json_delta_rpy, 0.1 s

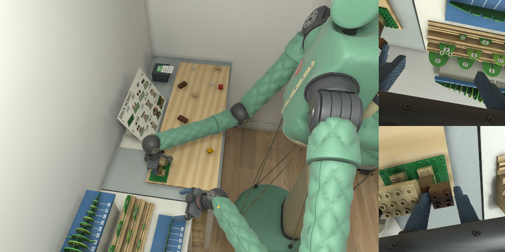R 706 200 881, 0 0 -100, -9 100 0, 38. L 533 393 950, 77 0 -64, 0 100 0, 110. Base. Camera 358 891 2112, 16 -62 -77, -97 -23 -1

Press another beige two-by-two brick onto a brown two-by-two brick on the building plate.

{"right": {"position": {"x": 0.2, "y": -2.1, "z": 15.0}, "rotation": {"roll": -0.2, "pitch": 0.0, "yaw": 0.0}, "grip": 0.43}}
